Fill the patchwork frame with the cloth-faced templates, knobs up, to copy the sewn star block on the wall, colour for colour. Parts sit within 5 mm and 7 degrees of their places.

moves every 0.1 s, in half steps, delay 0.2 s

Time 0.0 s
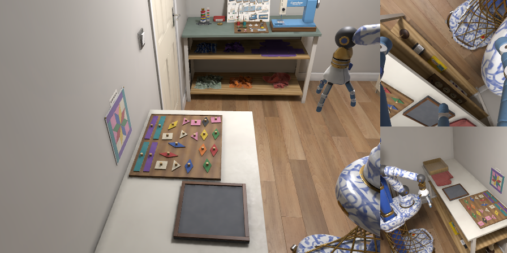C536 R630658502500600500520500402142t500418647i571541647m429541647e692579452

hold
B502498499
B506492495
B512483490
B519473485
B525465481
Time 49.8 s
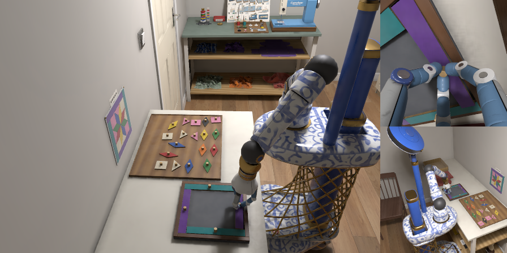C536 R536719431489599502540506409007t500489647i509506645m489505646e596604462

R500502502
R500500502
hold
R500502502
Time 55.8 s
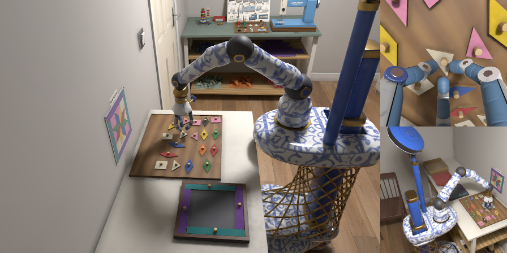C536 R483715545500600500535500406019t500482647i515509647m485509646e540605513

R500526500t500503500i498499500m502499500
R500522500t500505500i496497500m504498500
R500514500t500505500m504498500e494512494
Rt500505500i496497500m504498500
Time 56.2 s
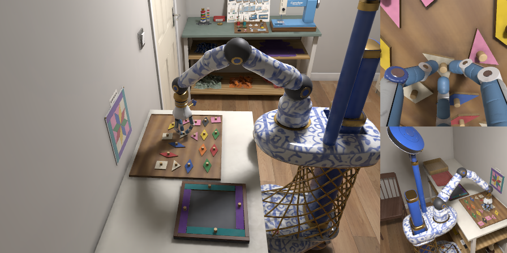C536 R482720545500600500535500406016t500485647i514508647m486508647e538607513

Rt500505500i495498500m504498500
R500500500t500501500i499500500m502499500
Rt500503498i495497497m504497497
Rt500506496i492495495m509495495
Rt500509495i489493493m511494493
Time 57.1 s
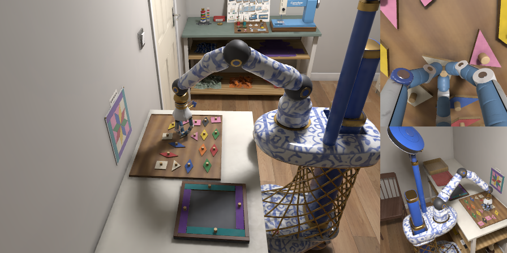C536 R482721545500600500535500406007t500489646i510505646m489506646e538608513

R504470494500506500500
R509474480500516500500
R515480463500528500500
R522486443500544500500
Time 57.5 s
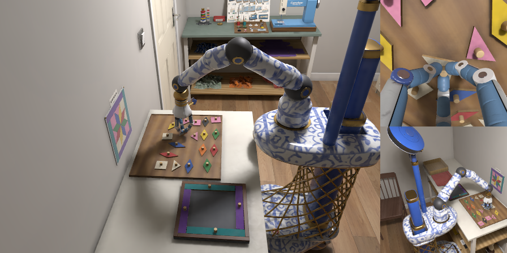C536 R483715544500600500532500405007t500489646i510505646m490506646e541605511

R529490425500558500500e532490439
R534494413500566500500e537494430
R536498408500570500500e541496430
R538500408498572500500e543500432
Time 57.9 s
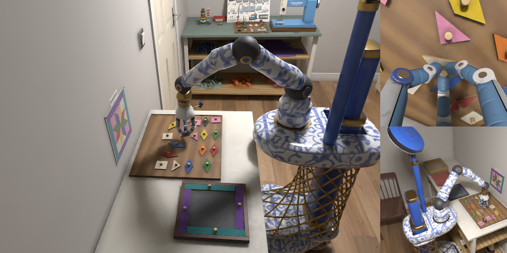C536 R487713533499600500503500400007t500489646i510505646m490506646e546602503

R538500406498572500500
R536500406498572498500
R536500406500572498500
R538502406500572500500e553512436
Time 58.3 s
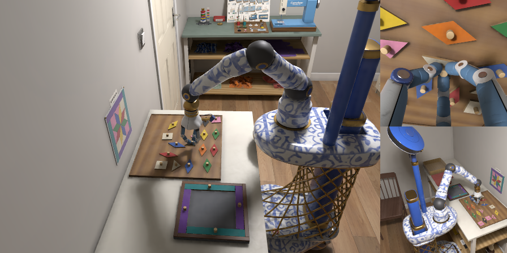C536 R496713511499600500447500415007t500489646i510505646m490506646e558602485

R538500406498572500500e557516436
R536500406498572500500
R536500406498574500500
R538500406500574500500
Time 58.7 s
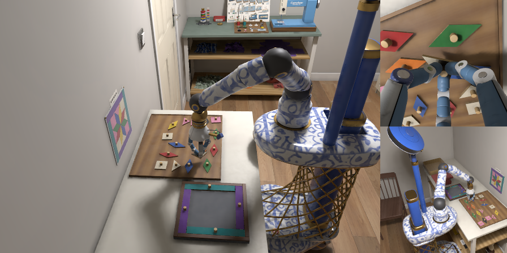C536 R504713491500600500412500453007t500489646i510505646m490506646e570605471

R538500408500572500500
R538500406498572500500e558530456
R536500406498572500500e558532458
R538500406498572500500e555532464
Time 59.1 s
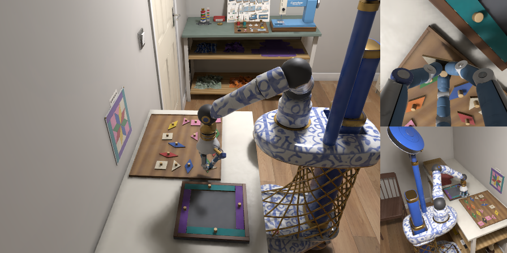C536 R511713471500600501400500504007t500489646i510505646m490506646e582610461

R538500408498574500500e553532470
R538500408498574500500e549534472
R538502408498572500500e545536474
R535504417498566500500
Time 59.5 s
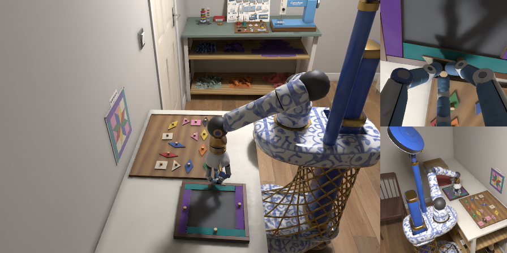C536 R519713451500600501416500555007t500489646i510505646m490506646e594617454

R529504427498558500500
R524504441500546500500
R518506455500536500500
R511506472498524500500
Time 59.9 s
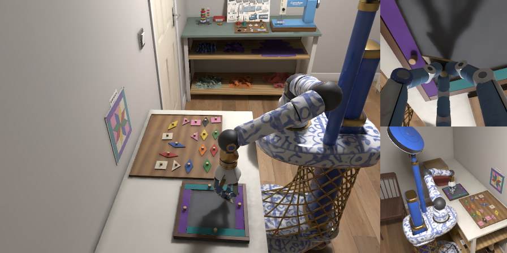C536 R526714434500600501449499586007t500489646i510505646m490506646e601623450

R505504486498512500500
R502502494498504500500
hold
hold
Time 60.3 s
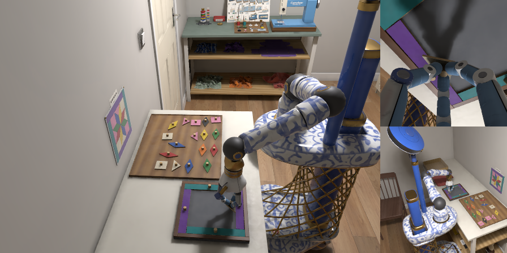C536 R528715429500600500462500593007t500489646i510505646m490506646e602625450

hold
hold
R500506500
R500512498
R500516498e500516494
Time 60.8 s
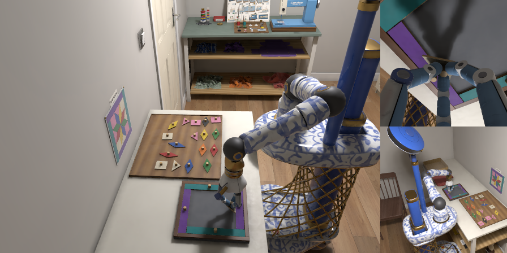C536 R528715429500600500462500593007t500489646i510505646m490506646e602625450

R500516500
R500516502
R500512502
R500508500
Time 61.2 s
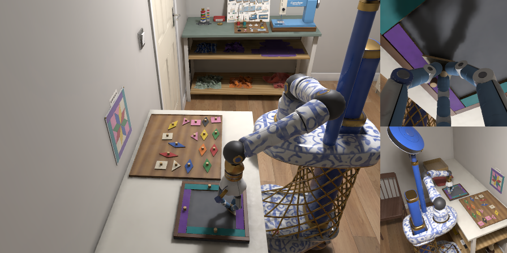C536 R528718428500600500462500593007t500489646i510505646m490506646e602627449

R502506500
R504504500
hold
R504500500
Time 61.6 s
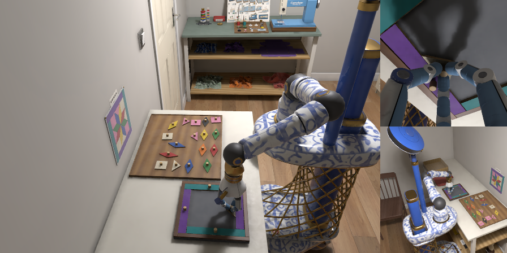C536 R528720429500600500462500593007t500489646i510505646m490506646e601628448

hold
hold
hold
hold
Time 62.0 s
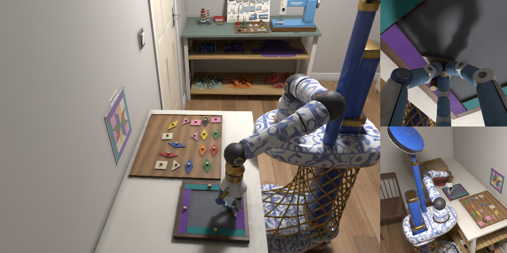C536 R529720429500600500462500593007t500489646i510505646m490506646e602628448

Rt500506497i492496495m507495496
R500502500500498500500t500502499i497499499m502498499
Rt500499500i501500500m499500500
Rt500498500i501500500m499501500
Rt500498500i502501500m498501500
Rt500497500i502501500m498501500
R502498500t500496500i504502500m497502500
R502490500t500496500m497502500
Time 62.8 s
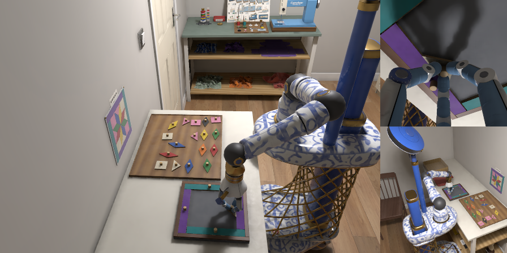C536 R529720428500600500462500592010t500488646i511506646m488507646e602628448

R500482500m498501500
R498474502
R498470508
R499472528500496500500
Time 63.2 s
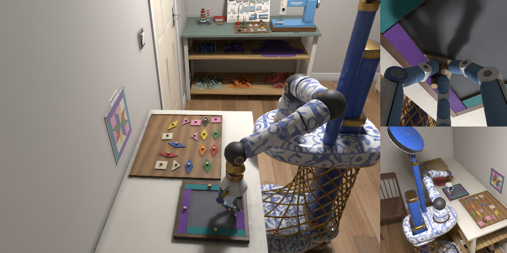C536 R529718428500600500462500592018t500483646i515508646m485509646e602626449

R498478552500492500500e506476510
R495484580502488500500t500499501e504472512
R494490602502486500500e497464516
R495496618500484500500e487460521
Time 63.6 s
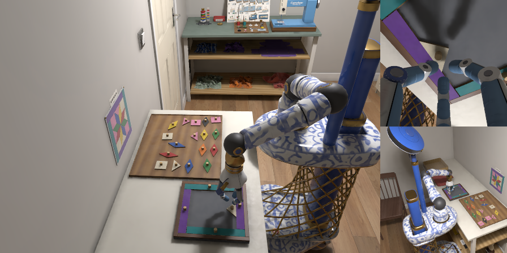C536 R529713434500600500459500591018t500483646i515508646m485508646e603622451

R495498626502482500500e479460523
R495498628502482500500e471464523
R493500628502482500500e463466526
R493500630502482500500e455468528
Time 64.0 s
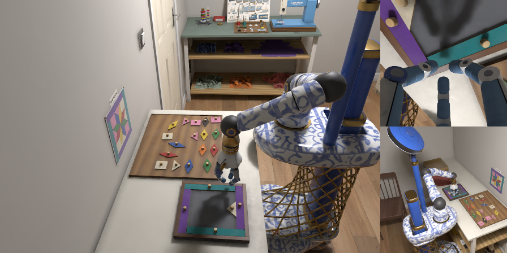C536 R528712461500600500447500585019t500482647i515508646m485508646e600611456

R493498630502482500500e447470530
R495498630502482500500m500500501e441472532
R495500630502482500500e435476537
R493500630504482500500
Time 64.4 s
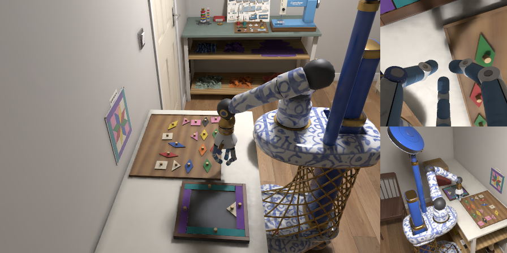C536 R527711488500600499436501577019t500482647i515508646m485508646e589604463

R493500630504480500500
R493500630502480500500e420484555
R493500630502482500500e420492559
R495498628502482500500e421494565
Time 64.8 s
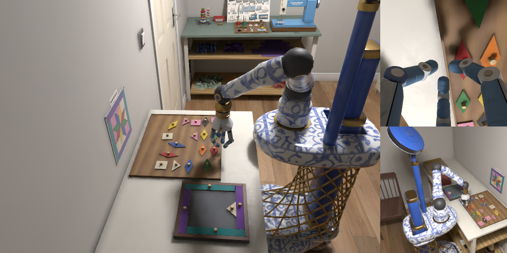C536 R526712515500600500426500567019t500482647i515508646m485509647e573600474

R495498628502482500500e423498571
R495500630502482500500e425502577
R495500628502482500500e431508583
R495500616502484500500
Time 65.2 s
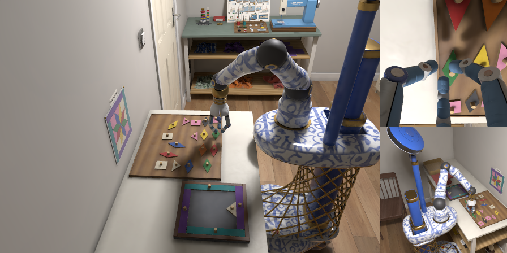C536 R525712542500600499418500557019t500482647i515508646m485509647e556599490

R496504602502486500500
R497506580502488500500
R499506562502490500500
R500504538e481512523
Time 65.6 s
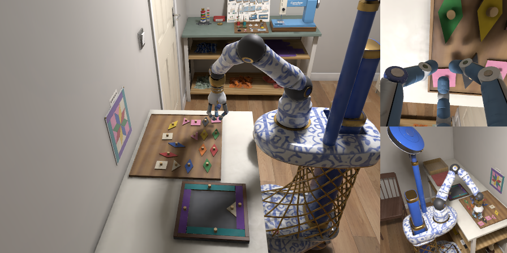C536 R525712566500600499412500547019t500482647i515508646m485509647e546601507

R499502522502498500500
hold
R500500502
R500500500
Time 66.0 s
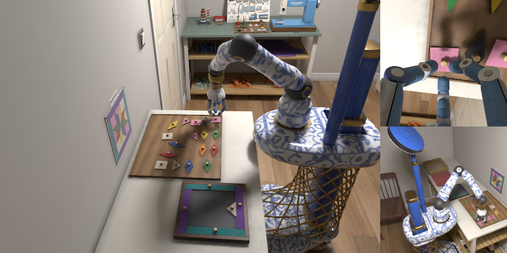C536 R524713573500600500410500544019t500482647i515508646m485509647e543603510

hold
R500502500
R500512500
R498524500
R498530500
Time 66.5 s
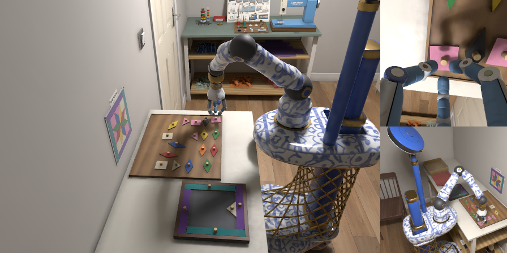C536 R524713573500600500410500544019t500482647i515508646m485509647e543603510

R500530500t500504500i498499501m503498500
R502522500t500506500i496498501m505497500
R500512500i496498500
R500506500t500506499i494497499m506497499
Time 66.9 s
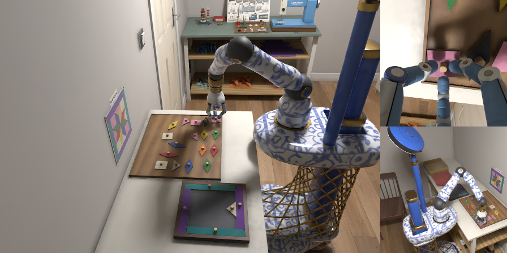C536 R524719573500600500410500544018t500483647i515508646m485508647e540605512

Rt500506499i494497499m506497499
Rt500502499i497499499m503498498
Rt500505497i493496496m507496496
Rt500508495i489494493m511493493
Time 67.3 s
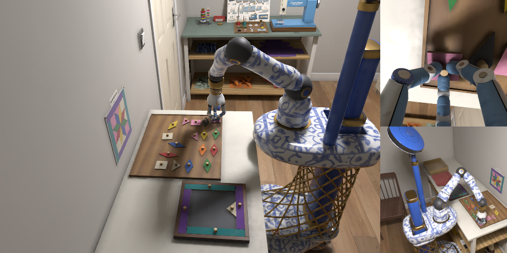C536 R524721573500600500410500544008t500489647i511506647m490506647e540606513

Rt500509495i489493493m512493493
R500498500t500507496i491494494m510494494
R500490500t500505498i493496496m508496496
R500480500
R500474498
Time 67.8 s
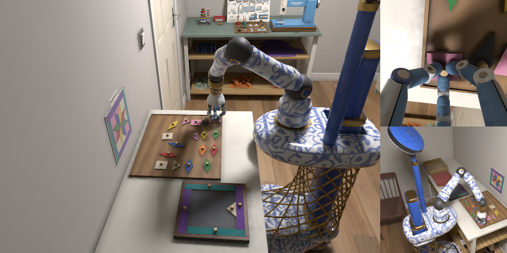C536 R524721573500600500410500544007t500489646i511506646m490505647e540606513

R500470492t500506497e515486483
R501472472e521486471
R502478450e528482459
R503486422500502500500e540482442
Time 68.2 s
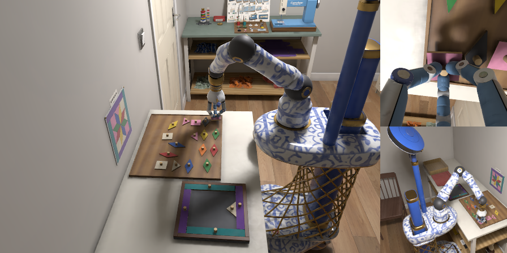C536 R524715572500600500410500544007t500489647i511506646m490505647e542603511

R502492400500504500500e551484430
R503496382e559486422
R503498376498504500500t500506497i492495496m509495495e565490421
R503500374498504500500i491495495e569494427
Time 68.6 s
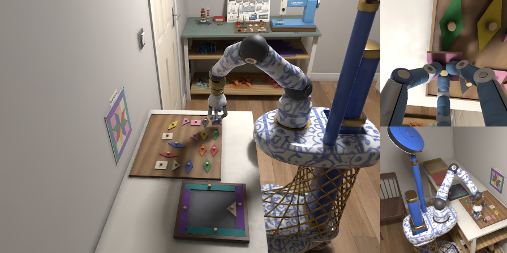C536 R525712551500600501411499546007t500489646i511506647m490506647e554599494

R505500374t500507496i490494494m510494494e571498433
R505500374498504500500t500508496i489494494m511493493e572500437
R505500374e572506441
R503500374498504500500
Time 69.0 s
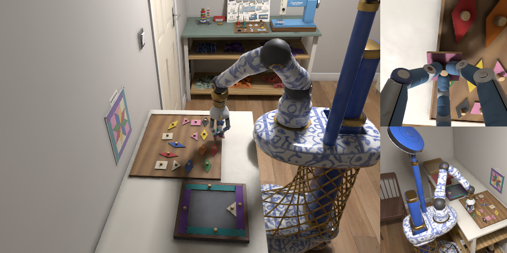C536 R525712524500600501412499548007t500489646i511506646m490505647e569598479

R503500374m511494494
R505500374498504500500e564518457
R505500374498504500500e562522457
R505500374498504500500e555524464
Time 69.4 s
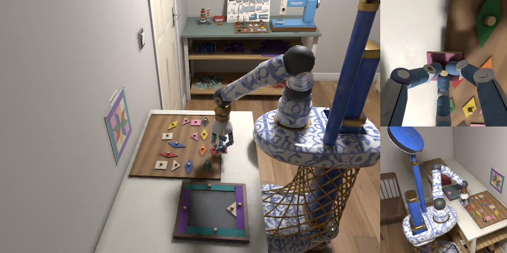C536 R526712501500600501413500550007t500489646i511506646m490505646e580600470

R503500376498504500500e547526468
R503500376e541530470
R503500376498502500500e537532472
R503502386498504500500
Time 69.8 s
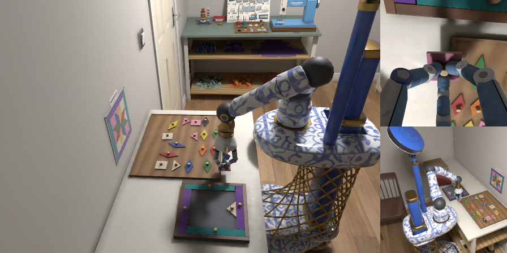C536 R527712471500600501415499553007t500489646i511506646m490505646e595607460

R504504400
R503506420498502500500
R500508440
R499506464
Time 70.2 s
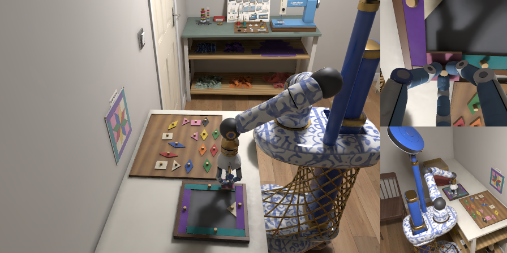C536 R528713451500600501416499554007t500489646i511506646m490505646e599612456

R499504480
R500502492
hold
hold
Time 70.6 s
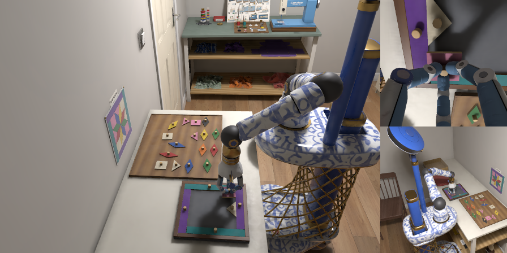C536 R528714444500600501416500555007t500489646i511506646m490505646e599615454

hold
hold
R500506502500506500500e502510494
R500514502500508500500
R502518502500506500500
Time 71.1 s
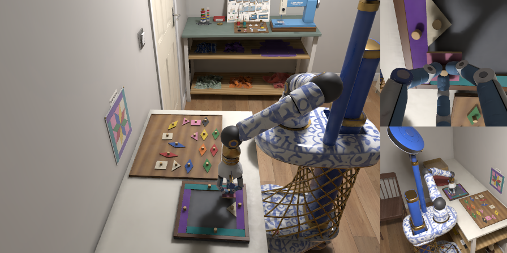C536 R528714444500600500416500555007t500489646i511506646m490505646e599615454

R502518502
R500514502
R500512500
R500508500
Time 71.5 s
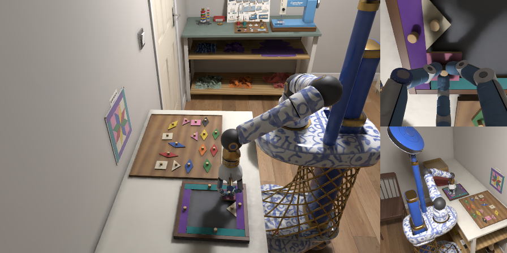C536 R528718444500600500419500558007t500489646i511506646m490505646e599618453

R502506502
hold
hold
hold
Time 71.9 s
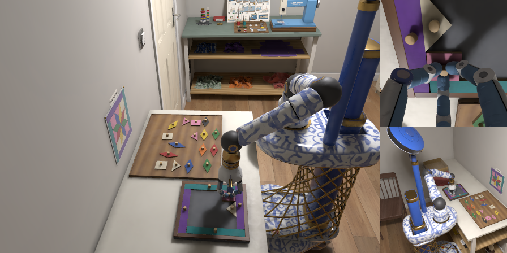C536 R528720444500600500419500558007t500489646i511506646m490505646e598618453

R500500500t500504498i494497497m506497497
R500502500t500501500i499500500m501500500
Rt500499500i501500500m499500500
Rt500498500i501501500m498501500
Rt500498500i502501500m498501500
R500498500t500497500i503502500m497502500
R500490502t500496500i504502500m496502500
R500480502i502502500m496502500
R500472502i501501500m498501500
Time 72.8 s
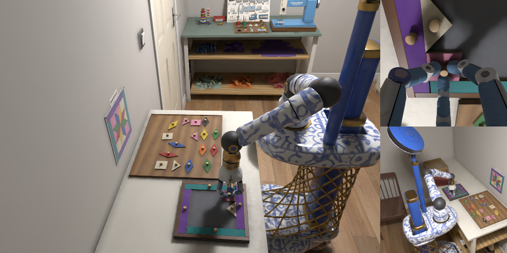C536 R528720444500600500419500558012t500486647i513507647m488507647e599618453

R496470506t500499500
R485474523e494490506
R470478543500498500500
R455486566
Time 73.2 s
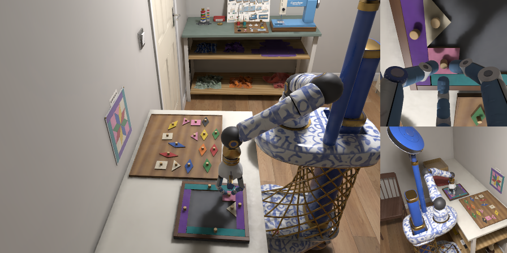C536 R527714445500600500419500558019t500483646i515509647m485508647e599615455

R441490584500498500500
R434496599500498500500e433494517
R430498605502496500500e425502519
R428500607e419504525
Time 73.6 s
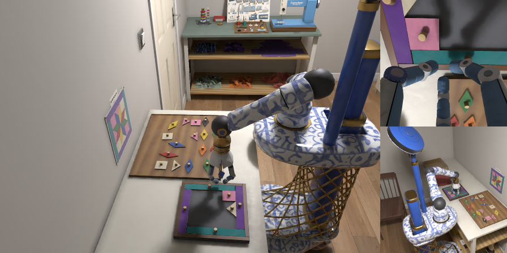C536 R517711460500600500418500557019t500483646i515509647m485508647e588612458

R426500607500498500500e417504531
R428498607500496500500e417508535
R428498605e418512539
R428500605502498502500e418514545
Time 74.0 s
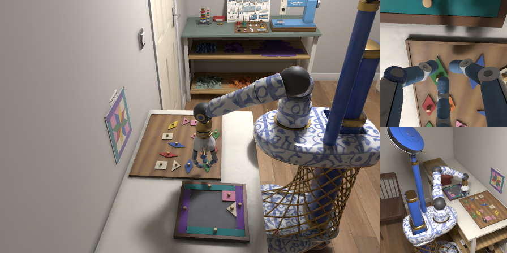C536 R502711483501600500417501555019t500483646i515509647m485508647e570613465

R428500607500496502500e420516551
R430500607
R428500605500498500500
R428500605502496502500
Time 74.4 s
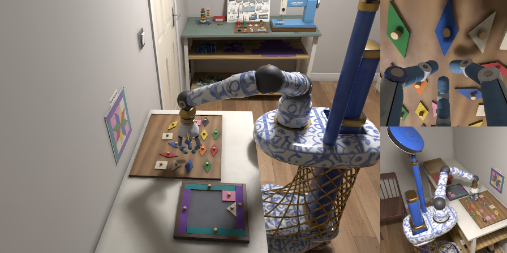C536 R487711505501600500415501553019t500483646i515509647m485508647e552617476

R430500605e431532571
R436500597500498502500e437536571
R443504584500498502500
R457506566
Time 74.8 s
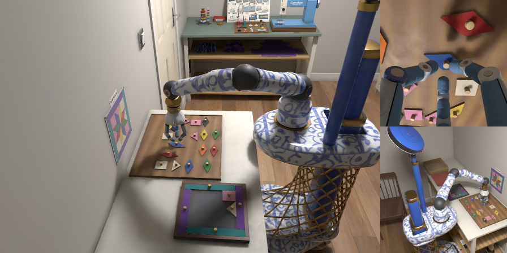C536 R474711525500600500414500551019t500483646i515509647m485508647e540622488

R468506549500498502500
R479504531
R487504519
hold
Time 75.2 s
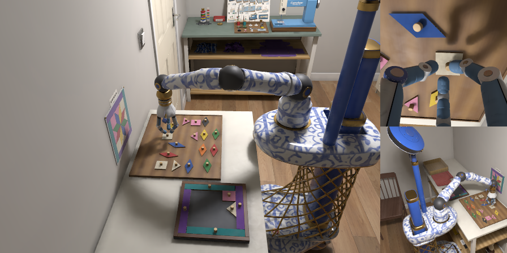C536 R464712540500600500413500550019t500483646i515509647m485508647e531628501

hold
R500500500
hold
R500502500
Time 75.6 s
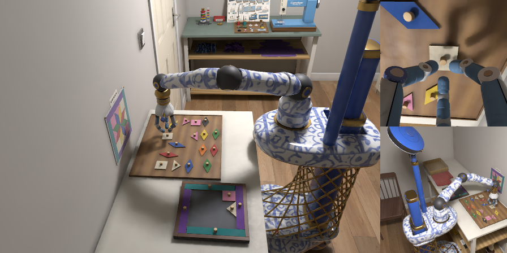C536 R462713542500600500413500550019t500483646i515509647m485508647e530629503

R502512500
R502524500
R500530502
R500530502t500502500i498499500m503499500
R500522500t500505500i496498500m504498500
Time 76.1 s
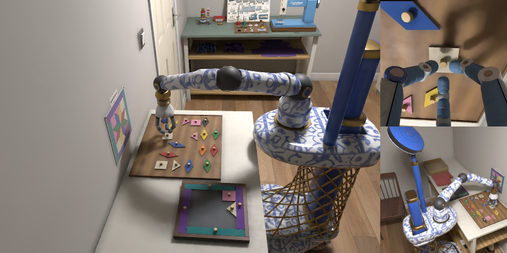C536 R463716542500600500413500550019t500483646i515509647m485508647e530631503

R500512498m504498500
Rt500505500i495497500m505497500
R502502500t500505500i495497500m505497500
Rt500501500i499499500m501499500
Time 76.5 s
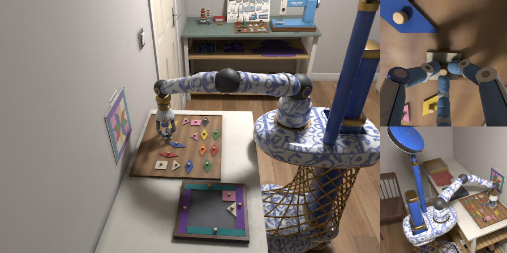C536 R462720542500600500413500550012t500487647i513507647m488507647e529632503

Rt500503498i495497497m505497497
Rt500506496i491494493m509495493
Rt500508495i488493492m512493492
R500498500i489494493m511494493
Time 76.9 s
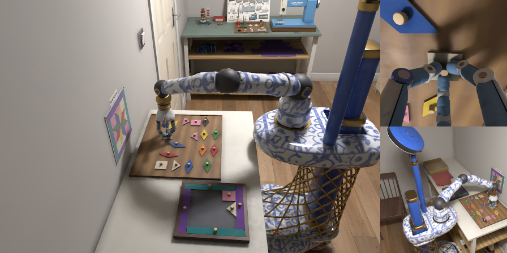C536 R463721542500600500413500550009t500488647i511507647m489506647e529632503

R500490500m510495494
R500480500e502498496
R500472498
R504470492
